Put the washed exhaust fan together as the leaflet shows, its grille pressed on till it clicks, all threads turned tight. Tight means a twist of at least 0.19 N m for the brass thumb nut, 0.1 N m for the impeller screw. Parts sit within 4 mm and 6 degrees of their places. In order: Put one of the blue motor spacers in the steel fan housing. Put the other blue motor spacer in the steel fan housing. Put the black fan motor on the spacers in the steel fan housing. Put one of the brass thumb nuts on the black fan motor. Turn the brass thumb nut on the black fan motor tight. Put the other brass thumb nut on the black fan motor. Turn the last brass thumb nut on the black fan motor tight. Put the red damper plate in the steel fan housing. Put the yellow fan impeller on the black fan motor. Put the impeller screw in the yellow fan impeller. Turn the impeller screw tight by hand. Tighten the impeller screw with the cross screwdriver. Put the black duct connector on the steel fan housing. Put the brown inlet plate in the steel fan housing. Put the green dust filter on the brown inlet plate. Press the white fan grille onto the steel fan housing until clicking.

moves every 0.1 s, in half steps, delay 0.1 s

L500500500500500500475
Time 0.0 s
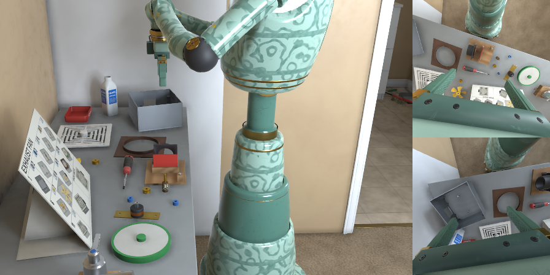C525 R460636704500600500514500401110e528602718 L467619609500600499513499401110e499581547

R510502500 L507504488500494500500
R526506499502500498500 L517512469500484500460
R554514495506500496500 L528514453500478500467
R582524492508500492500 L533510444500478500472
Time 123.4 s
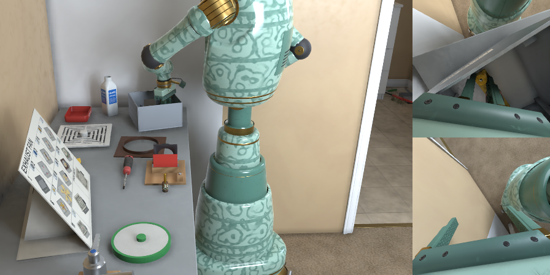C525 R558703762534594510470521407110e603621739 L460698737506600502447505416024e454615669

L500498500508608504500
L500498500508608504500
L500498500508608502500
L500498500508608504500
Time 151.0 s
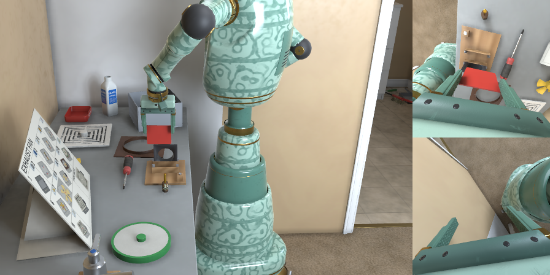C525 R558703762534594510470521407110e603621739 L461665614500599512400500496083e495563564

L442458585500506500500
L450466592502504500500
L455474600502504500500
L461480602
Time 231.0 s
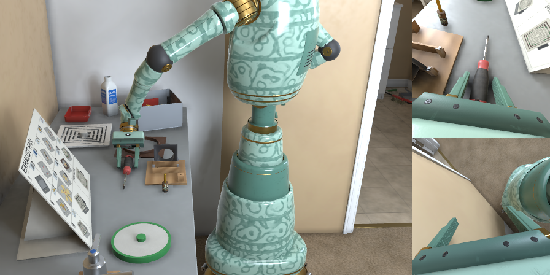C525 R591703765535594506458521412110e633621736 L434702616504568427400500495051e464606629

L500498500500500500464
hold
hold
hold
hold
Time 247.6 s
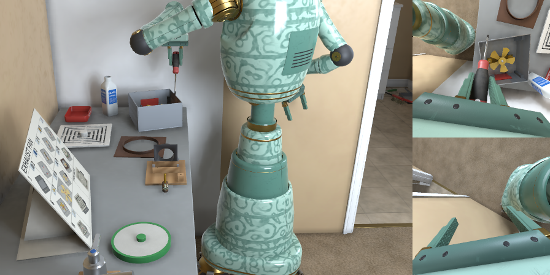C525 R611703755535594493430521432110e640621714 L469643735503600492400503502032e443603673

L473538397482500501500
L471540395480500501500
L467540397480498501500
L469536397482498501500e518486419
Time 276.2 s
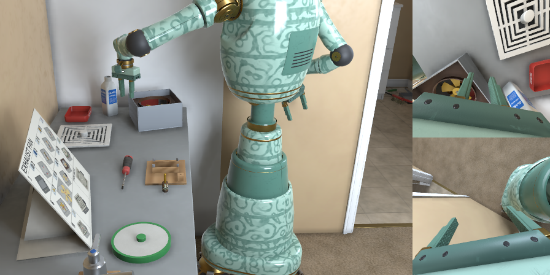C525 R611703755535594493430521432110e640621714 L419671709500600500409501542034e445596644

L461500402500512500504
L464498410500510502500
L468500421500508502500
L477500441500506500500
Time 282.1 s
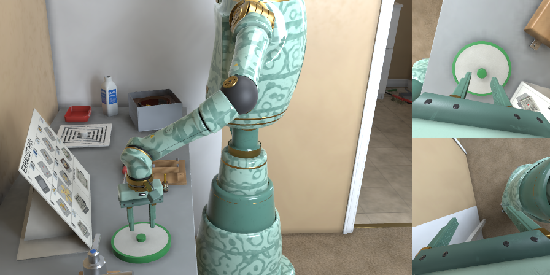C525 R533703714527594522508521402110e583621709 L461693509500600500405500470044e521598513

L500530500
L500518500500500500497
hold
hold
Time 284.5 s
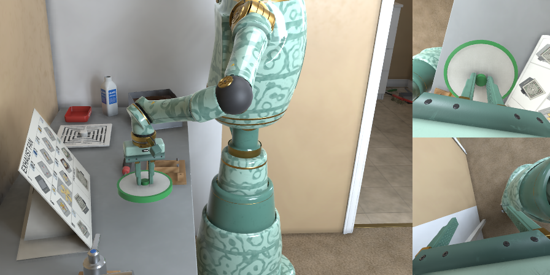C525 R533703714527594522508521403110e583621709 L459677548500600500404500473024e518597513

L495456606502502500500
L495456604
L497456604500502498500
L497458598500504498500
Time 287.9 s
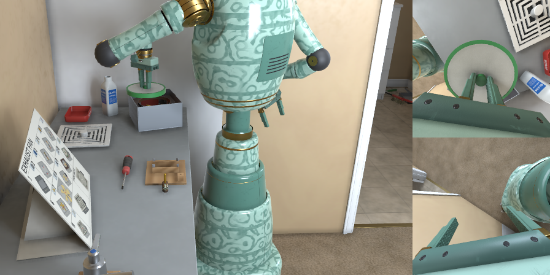C525 R584703735535594494431521431110e614621693 L442658713500600500418500558024e418605646

B503492475
B502496485
hold
hold
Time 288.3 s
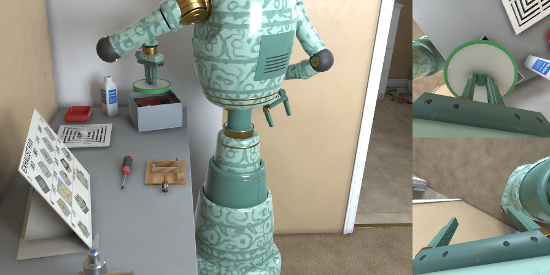C525 R588703735534594491427521435110e615621692 L445658722500600500422500563024e417605654

hold
hold
L506518508500502500500
L511538514500504500500
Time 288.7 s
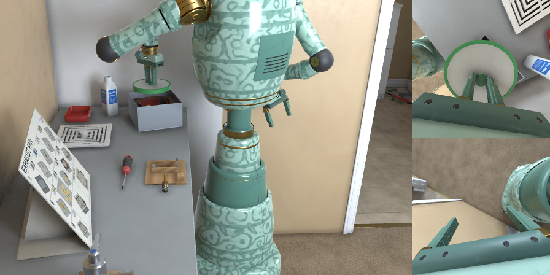C525 R588703734534594492427521435110e615621692 L445658721500600500422500563024e417605654

L508544510
L504538504
L500522500
hold
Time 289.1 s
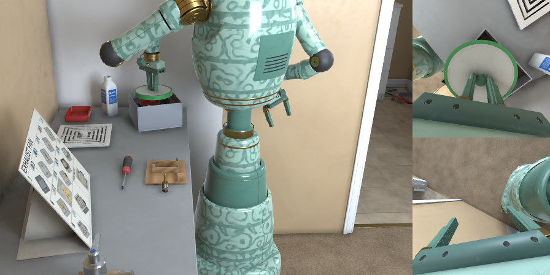C525 R588703734534594492427521435110e615621692 L446667723500600500423500564024e420610656

L500500500
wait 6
L500498502
hold
hold
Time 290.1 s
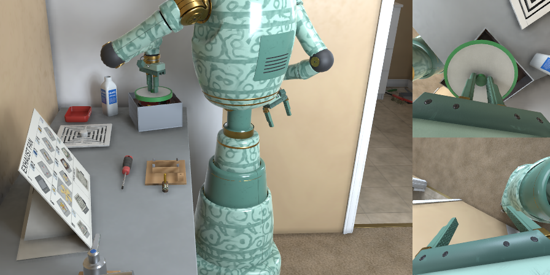C525 R588703734534594492427521435110e615621692 L446668723500600500423500564024e420610656

hold
L500500502
L500502506
L500504508
L500504510
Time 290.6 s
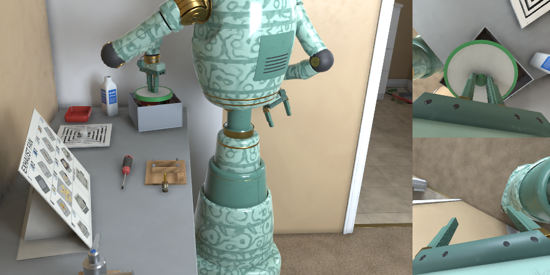C525 R588703734534594492427521435110e615621692 L446668724500600500423500564024e420611656

L500504510
L500504510
L500504510
L500502510
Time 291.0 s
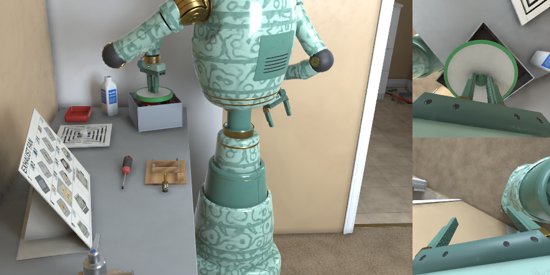C525 R588703734534594492427521435110e615621692 L446669726500600500423500564024e421611658

L500502510
L500504510
L500504510
L500504510
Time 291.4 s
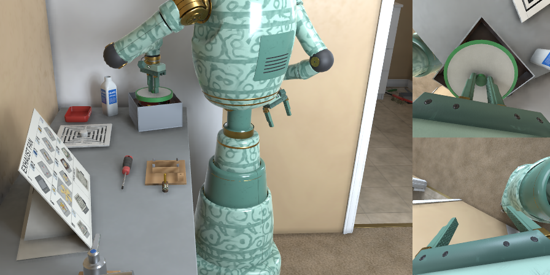C525 R588703734534594492427521435110e615621692 L446670729500600500423500564024e422612660

L498504510
L498504510
L500506510
L500508508
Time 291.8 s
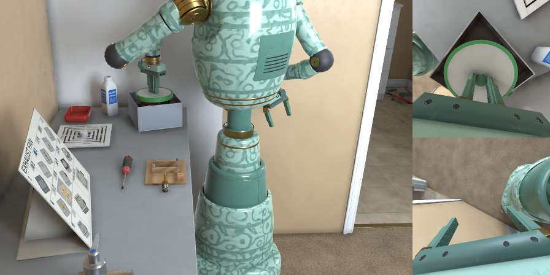C525 R588703734534594492427521435110e615621692 L446671731500600500424500564024e422613662

L500510504
L500510502
L502510502
L500510500
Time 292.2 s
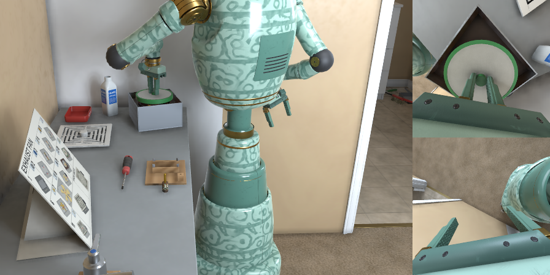C525 R588703734534594492427521435110e615621692 L446674732500600500423500564024e423614663

L500510500
L500510500
L502510500
L502510500
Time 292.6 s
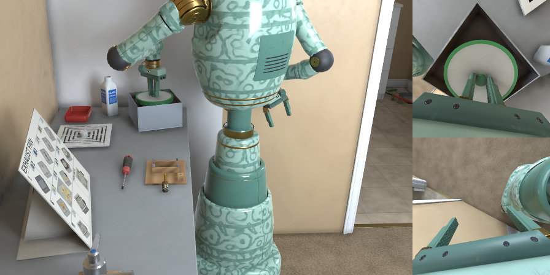C525 R588703734534594492427521435110e615621692 L446676732500600500423500564024e424615663

L500510500
L500510500
L500510500
L500510500
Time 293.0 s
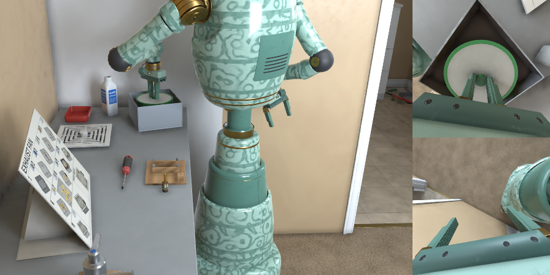C525 R588703734534594492427521435110e615621692 L446678732500600500424500564024e425616663

L500510500
L500510500
L500508500
hold
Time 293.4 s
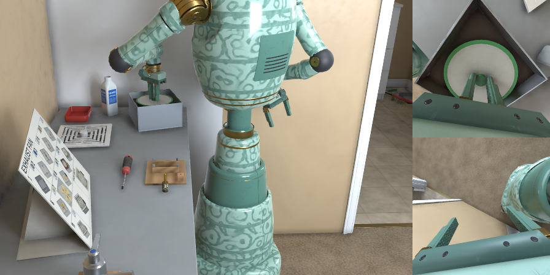C525 R588703734534594492427521435110e615621692 L446680732500600500424500564024e426617663

hold
L500502500500500498518
L500496500
L500474500500500500500
L498448498
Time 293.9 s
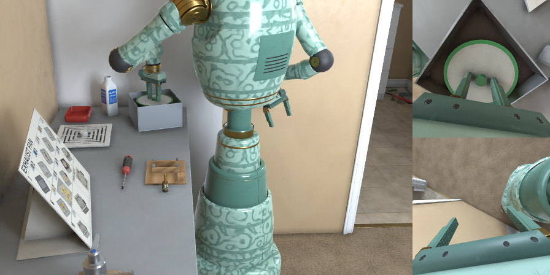C525 R588703734534594492427521435110e615621692 L446680732501600500424500564042e425617663

L481438489500498500500
L463442478500496500503
L438464459500494500500e478472449
L421486444500492500500
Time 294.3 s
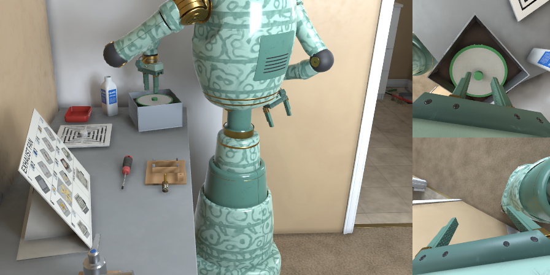C525 R588703734534594491427521435110e615621692 L442668730500600500423500563045e421611660

L415498436500492500500
L413500436500492500505
L413500436498492500500
L413500436498492500500
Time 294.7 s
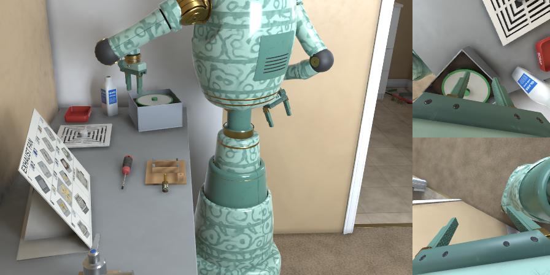C525 R588703734534594492427521435110e615621692 L424667717500600501419500559050e417605645

L413500436500492500500
L413502436
L413506438500502502500
L413512440500508502500
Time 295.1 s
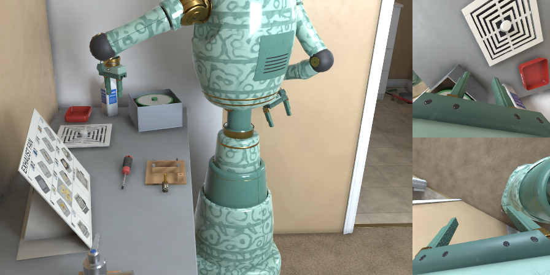C525 R588703734534594492427521435110e615621692 L406667703501600500416501554050e417598633

L413514442500512502500
L413516440500514500500
L423522444500516502500
L440528449500516502500
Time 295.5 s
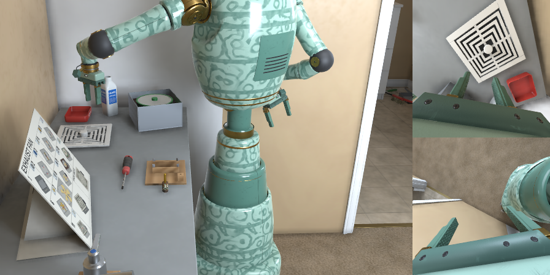C525 R588703734534594492427521435110e615621692 L387670690501600500421500561050e417594628

L466518468
L490506490
hold
L502500502
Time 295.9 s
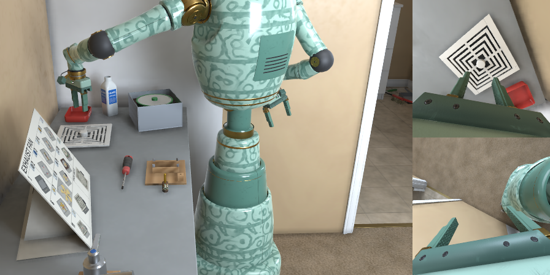C525 R588703734534594492427521435110e615621692 L378674683501600501425500566050e418595627

hold
hold
hold
L502518500
L502542500498502500500
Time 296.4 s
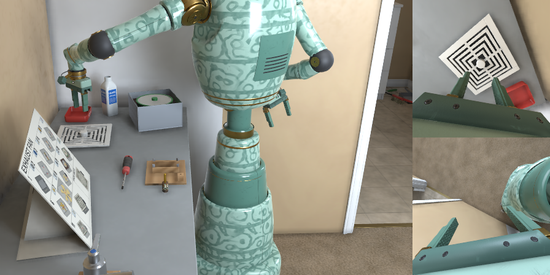C525 R588703734534594492427521435110e615621692 L379674683500600501425500566050e418595627

L500574498
L500596498500500502497
L500598498500500502497
L500584500
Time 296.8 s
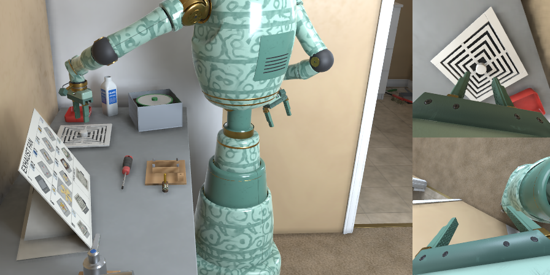C525 R588703734534594492427521435110e615621692 L379689683500600500426501567047e419602632

L500556500
L500530500
L500512500
hold
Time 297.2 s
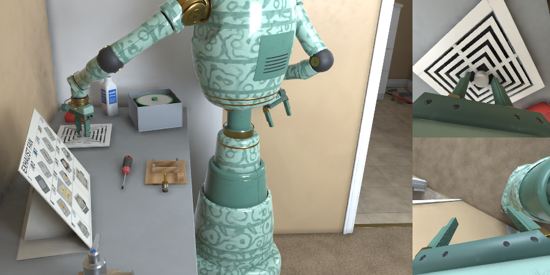C525 R588703734534594492427521435110e615621692 L379702683500600500426501567047e422610638

hold
L500500500500500500473
hold
hold
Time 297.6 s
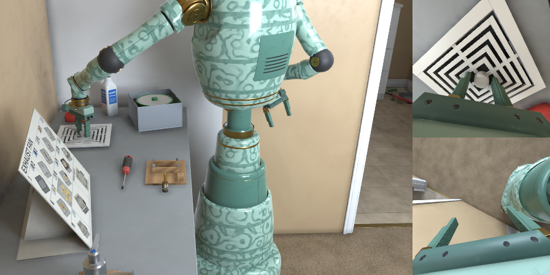C525 R588703734534594492427521435110e615621692 L379702683500600499426500567034e422610638

hold
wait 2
L502468500
L506434502500502500500
L518408507500510500500
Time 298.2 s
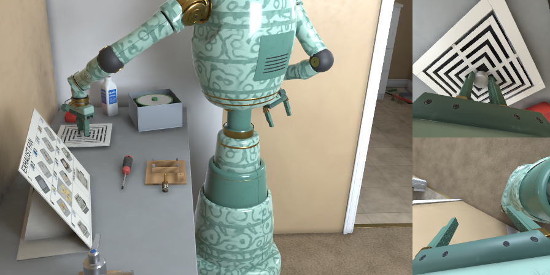C525 R588703734534594491427521435110e615621692 L379700683500600499426500567030e421609636

L533400514500518500500
L539396516500522500500
L541398518500522498500
L543400522500520498500
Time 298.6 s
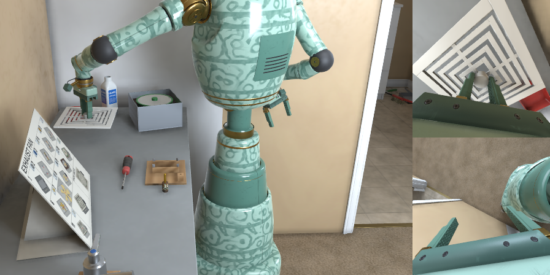C525 R588703734534594492427521435110e615621692 L385680685499600499434500575030e419598627

L549408526500518498500
L560418533500512498500
L570426541500508498500
L574432547500506498500
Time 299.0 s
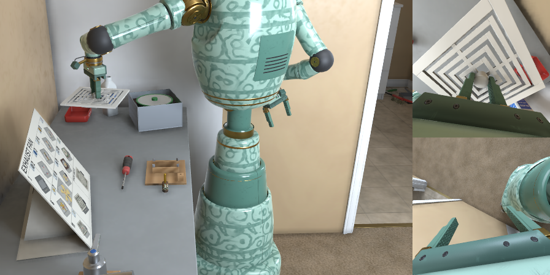C525 R588703734534594492427521435110e615621692 L397659692499600500444500583030e417589624

L576436548
L579444552
L579458556500498500500
L579474562500490500500
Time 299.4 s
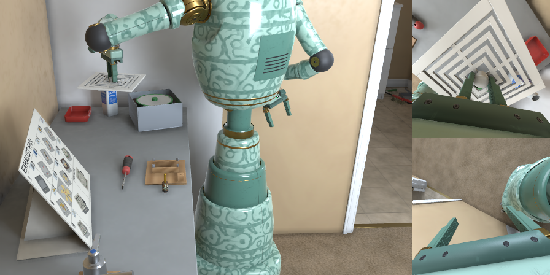C525 R588703734534594492427521435110e615621692 L411648701500600500445500584030e415589629

L579488566500484498500
L579498570500480498500
L582504572500480498500
L582504572500480500500
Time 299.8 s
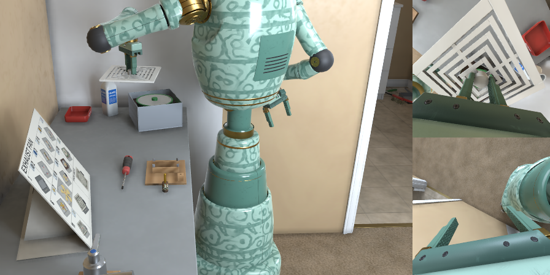C525 R588703734534594492427521435110e615621692 L428644715500600499437500577030e413594645

L577508568502478500500
L563530555502474498500
L542556538502472498500
L523582521500470498500
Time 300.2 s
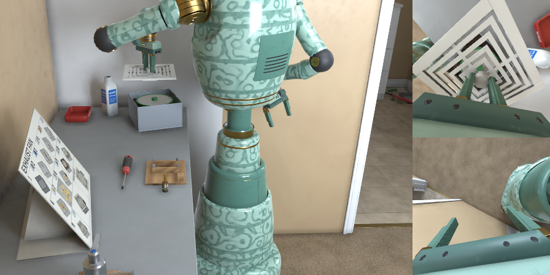C525 R588703734534594492427521435110e615621692 L443648729500600499424500566030e414599663

L508592510500470500500e534560498
L502584504502480500500e531554488
L500562500
L498534498
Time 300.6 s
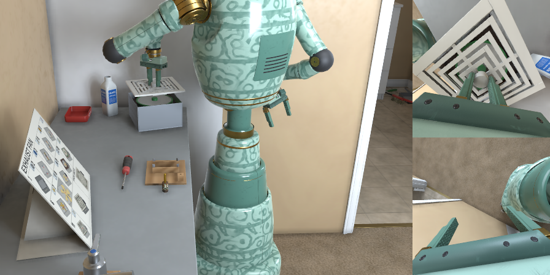C525 R588703734534594492427521435110e615621692 L447666733500600499413501550030e421610665

hold
L498500498
hold
hold
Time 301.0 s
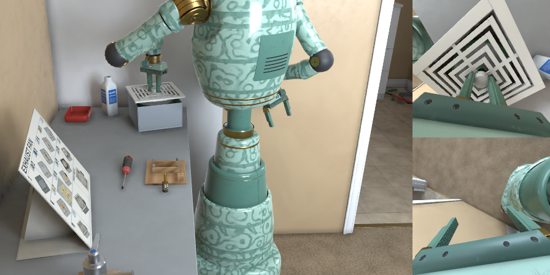C525 R588703734534594492427521435110e615621692 L447670732500600500413500550030e422612664

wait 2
L500502498
L500506498
L500508498500498500500
L500510500
